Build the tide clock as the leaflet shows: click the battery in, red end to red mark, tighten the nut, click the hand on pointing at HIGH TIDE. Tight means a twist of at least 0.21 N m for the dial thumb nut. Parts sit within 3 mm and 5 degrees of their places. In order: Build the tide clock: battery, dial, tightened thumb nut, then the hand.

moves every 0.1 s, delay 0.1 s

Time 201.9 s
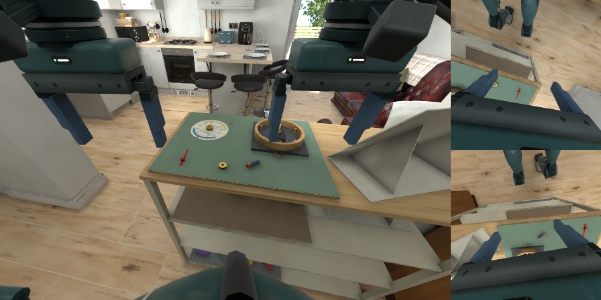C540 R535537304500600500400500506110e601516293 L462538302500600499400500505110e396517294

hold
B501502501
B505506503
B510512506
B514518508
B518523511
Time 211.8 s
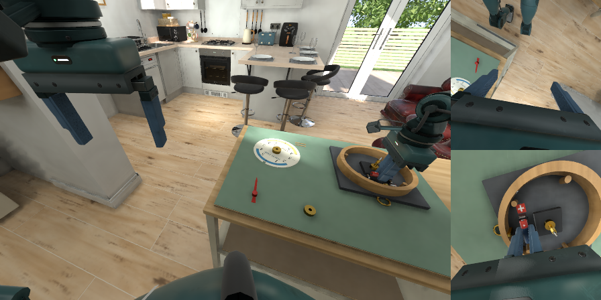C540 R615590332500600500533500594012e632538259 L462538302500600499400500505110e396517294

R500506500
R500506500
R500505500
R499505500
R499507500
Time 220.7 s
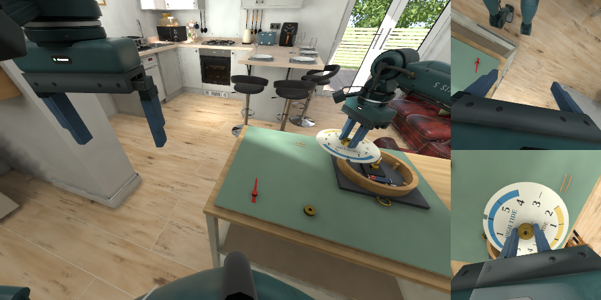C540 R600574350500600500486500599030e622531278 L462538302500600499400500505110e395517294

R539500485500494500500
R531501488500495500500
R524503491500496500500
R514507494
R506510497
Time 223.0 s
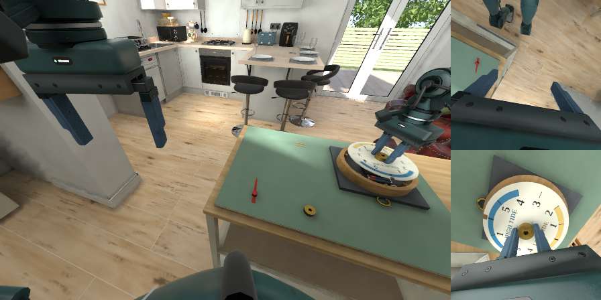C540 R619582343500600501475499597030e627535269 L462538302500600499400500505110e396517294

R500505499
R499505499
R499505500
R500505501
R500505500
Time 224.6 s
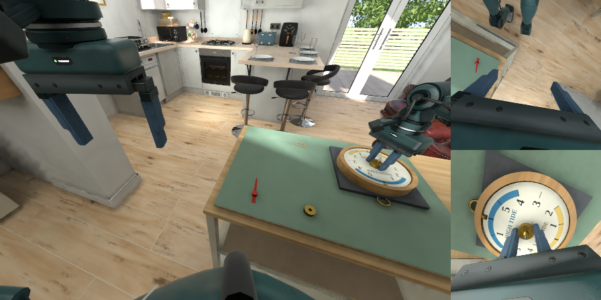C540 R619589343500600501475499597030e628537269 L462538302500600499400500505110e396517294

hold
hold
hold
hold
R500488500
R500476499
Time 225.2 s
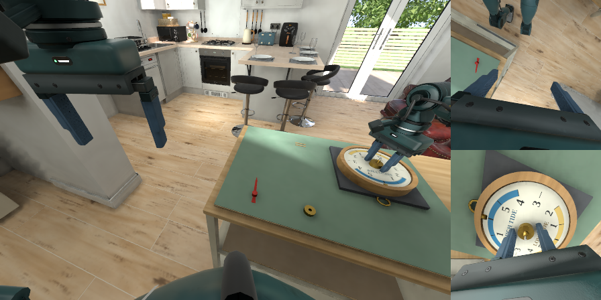C540 R619587343500600500475500597041e628537269 L462538302500600499400500505110e395517294

R498471499500499500500
R496473498500497500504
R489479495500496500500
R481487490500496500500
R472494485500495500500e504497491
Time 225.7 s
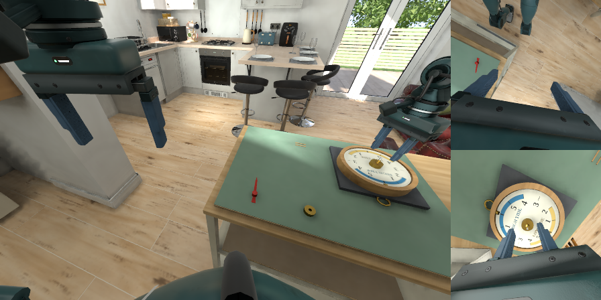C540 R614575341500600501470499595045e628533268 L462538302500600499400500505110e396517294

R465498481500494500500e504497491
R460500478500494500500e503497493
R457501476499493500500
R455500475499493501500
R455500475500493501500
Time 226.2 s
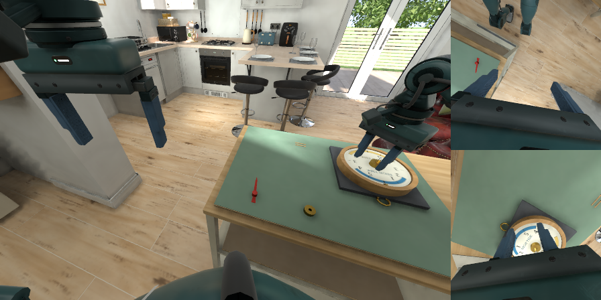C540 R592574329500600501458500591045e629532265 L462538302500600499400500505110e396517294

R455500476500492501500
R455500476499492501500
R456500476499493500500
R458501477500493500500
R462503480500494501500
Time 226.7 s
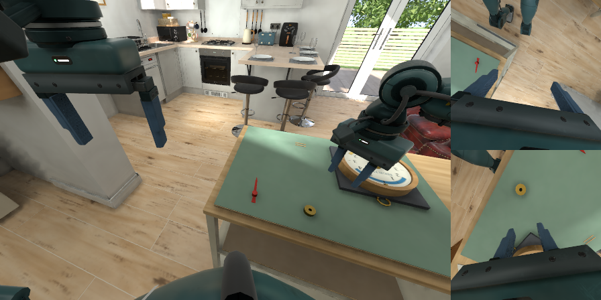C540 R568574315501600501446500584045e627531270 L462538303500600499400500505110e396517294

R468506483499495501500e493497513
R477513487499495501500e495498509
R485519492500496501500
R492522496500497500500
R496523498500497500500
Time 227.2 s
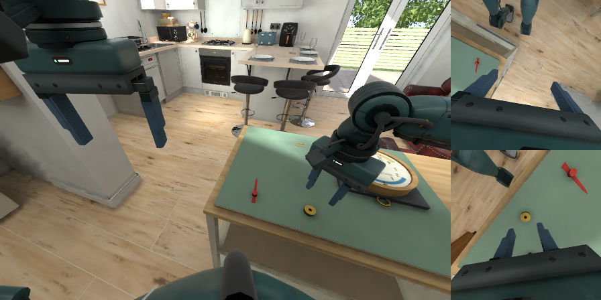C540 R557582309500600500439500579045e623532275 L462538303500600499400500505110e396517294

R498519499
R500514499
R501507500
R500502500
R500500500
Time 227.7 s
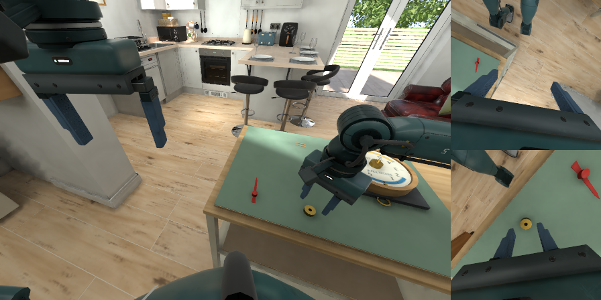C540 R556589309500600501438499578045e624535275 L462538303500600499400500505110e396517294

R500500500
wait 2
R500507500
R500514500
R500517500
R499517500
R499514499
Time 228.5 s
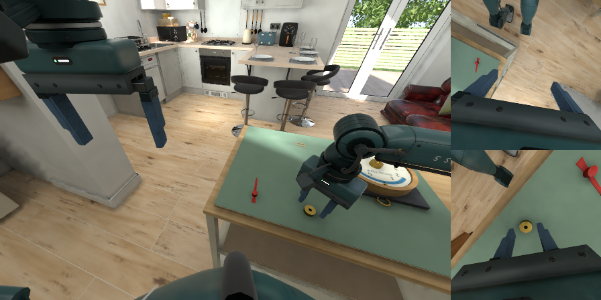C540 R556594309500600500438499578045e624538276 L462538302500600499400500505110e396517294

R500509500
R500504500
hold
hold
R500500500500499500460
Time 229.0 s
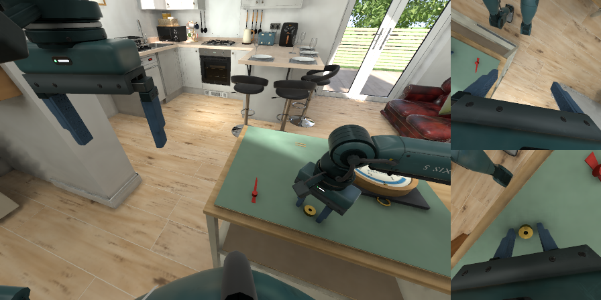C540 R556598309500600501438499578045e624539276 L462538302500600499400500505110e396517294

R500500500500499500460
R500500500500500500460
R500500500500500500467
hold
hold
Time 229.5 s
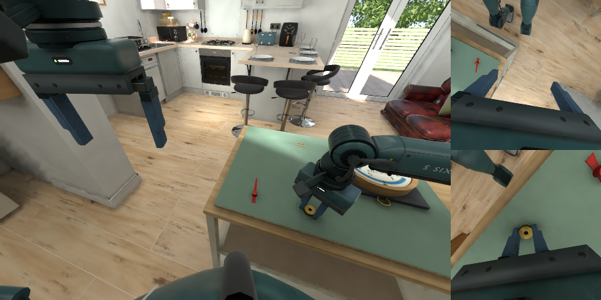C540 R556598309500600501437499578025e624539276 L462538302500600499400500505110e396517294

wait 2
R500487500
R500474500
R500464501500499500500
R501460501500496500500e499483499
R506463504500494500500e501484496
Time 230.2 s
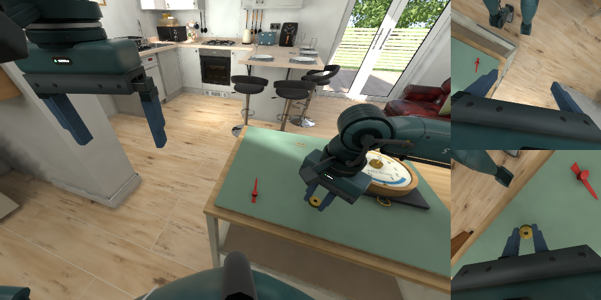C540 R556583309499600501435499576025e624533275 L462538303500600499400500505110e396517294

R513470507499493500500e503488493
R522481512499492500500
R530491517500492499500
R538497521500491499500
R544499524500490500500
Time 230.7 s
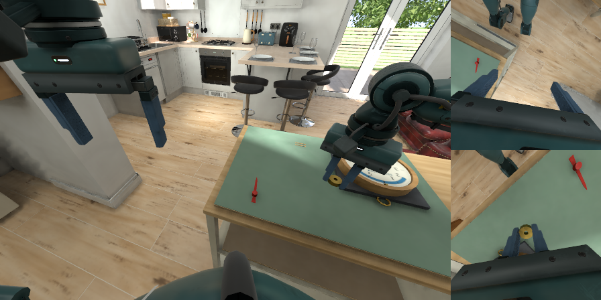C540 R570574317500600500424500565025e627531269 L462538302500600499400500505110e396517294

R547500525501489500500
R547501525501488499500
R547501525500488499500
R546500526500489499500
R546500526501489499500
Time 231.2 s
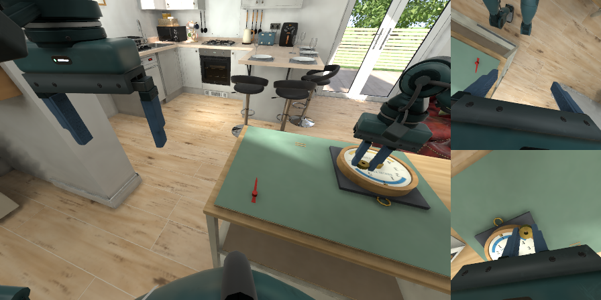C540 R595574330499600500412499548025e629534265 L462538302500600499400500505110e396517294

R546500525501489499500e498498504
R541500522500490499500e496497508
R534500520500491499500e495497509
R526503516501493499500
R519506511501495499500
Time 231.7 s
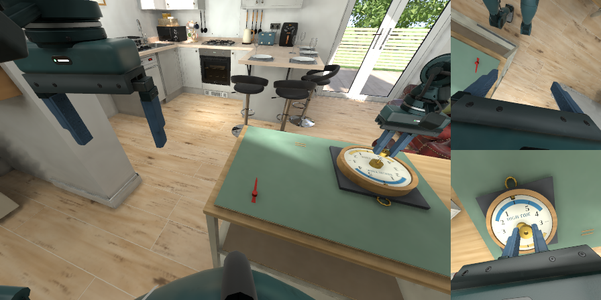C540 R616574342499600500405499532025e627533268 L462538302500600499400500505110e396517294

R511511506500497500500
R504512503500498500500
R500508501
hold
hold
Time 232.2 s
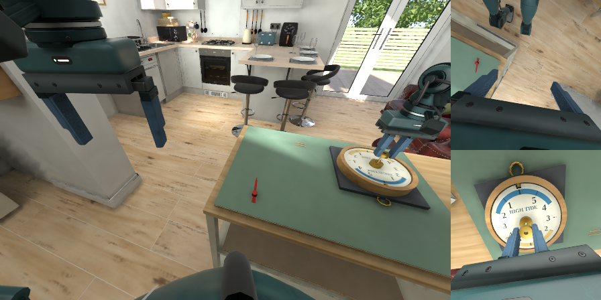C540 R619579343500600500404500528025e627534269 L462538302500600499400500505110e396517294

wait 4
R500500500
R500501499
R499503499
R499505499
R500506500
R500506500
R500505500
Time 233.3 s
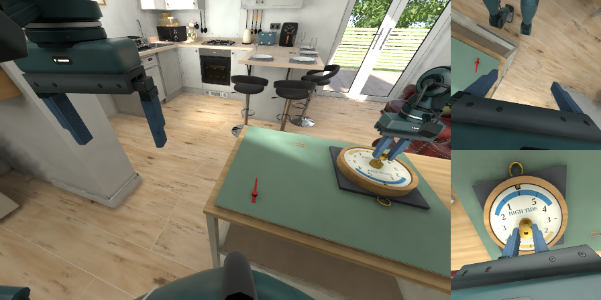C540 R619581343500600500404500528025e627535269 L462538302500600499400500505110e396517294

R500503500
R500503500
R500503500
R500503500
R500503500
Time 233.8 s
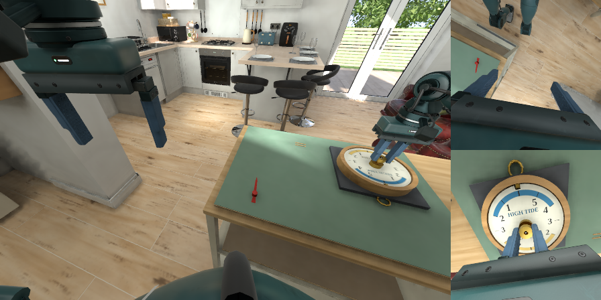C540 R619583343500600500404500528025e628536269 L462538303500600499400500505110e396517294

R500504500
R500504500
R500503500
R500500500500500500500
hold
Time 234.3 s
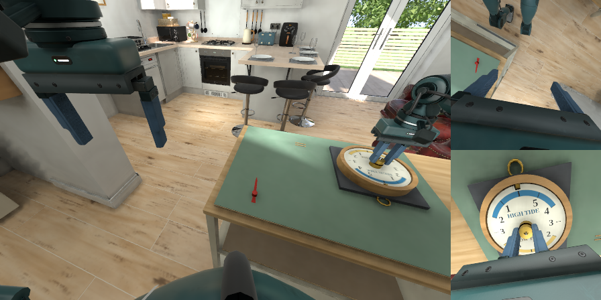C540 R619585343500600500404500528025e628536269 L462538303500600499400500505110e396517294

hold
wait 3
R500500500501502500500
R500500500501514500500
R500500501500527500500
R499500501500539500500
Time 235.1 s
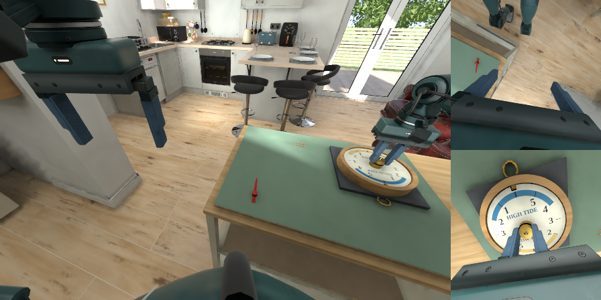C540 R619585343500600500412500548025e628537269 L462538303500600499400500505110e396517294

R500500501501547500500
R500500501501550500500
R500500501500551500500
R500500501500551500500
R500500501501551500500e500497501
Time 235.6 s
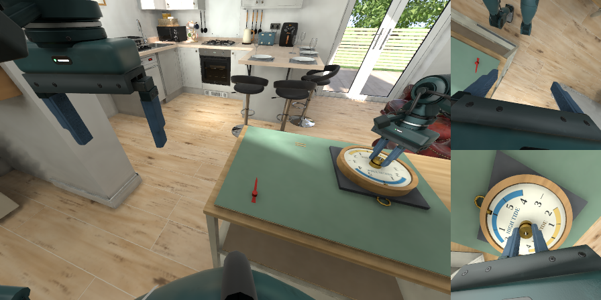C540 R619585343499600500486500599025e628537269 L462538303500600499400500505110e396517294

R501500501500551500500
R501500500500551500500
R501500500500551499500
R501500500500551500500
R501500500500551500500
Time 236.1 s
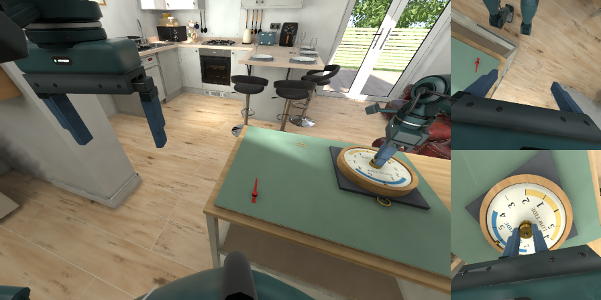C540 R619585344499600501573500568025e628537269 L462538302500600499400500505110e396517294

R501500500500552500500
R501500500500552500500e500497499
R501500499500551500500
R501500499500551500500
R501500499500551500500
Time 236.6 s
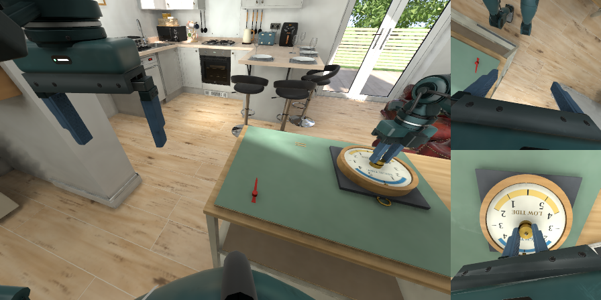C540 R619585344499600501597501477025e628536269 L462538302500600499400500505110e396517294

R500500499500551500500
R500500499500551500500
R500500499500551500500
R500500499500551500500e500497500
R500500499500551500500
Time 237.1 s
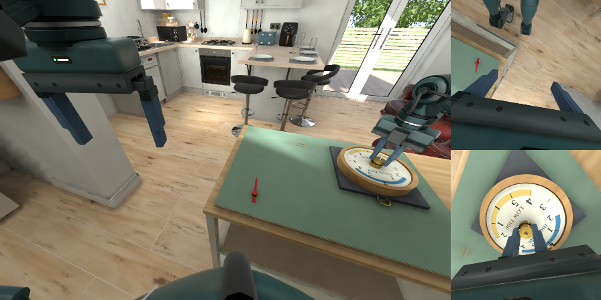C540 R619585343500600501536501407025e628536269 L462538302500600499400500505110e396517294

R500500499500551500500
R499500499500551500500
R499500499500551500500
R499500499500551500500
R499500499500549500500e500496499
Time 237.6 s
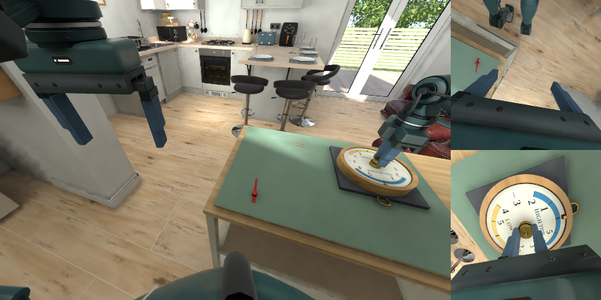C540 R619585343500600500444500417025e628537268 L462538302500600499400500505110e396517294

R499500500500540500500
R499500500500527500500
R499500500500514500500
hold
hold
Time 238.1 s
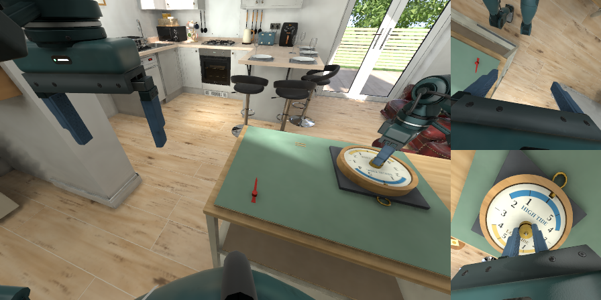C540 R619585343500600500414500449025e628535268 L462538303500600499400500505110e396517294

R499500500500500500514
R499500500500500500510
R500500500
hold
R501500500500498500500
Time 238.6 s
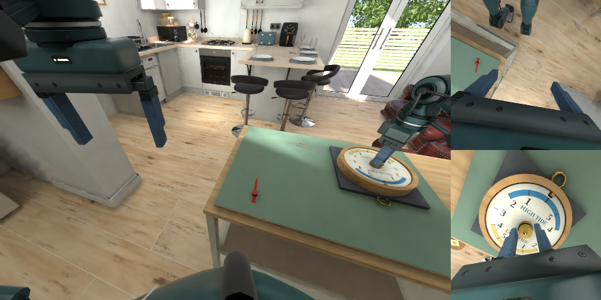C540 R619585343500600500414500449035e628535268 L462538303500600499400500505110e396517294

R500500500500486500500
R500500500500473500500
R500500500500461500500
R500500500500453500500
R500500500500449500500
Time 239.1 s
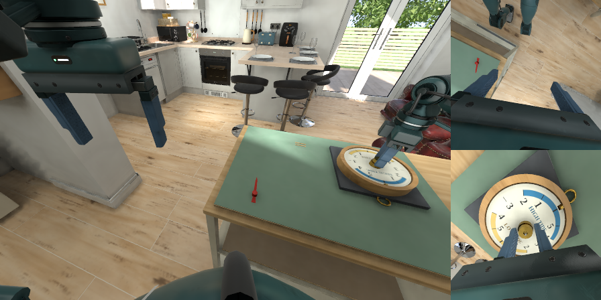C540 R619585343500600500454500411035e628536268 L462538302500600499400500505110e396517294

R500500500500448500500
R500500500500449500500
R500500500500449500500
R500500500500448500500
R500500501500449500500e500498499
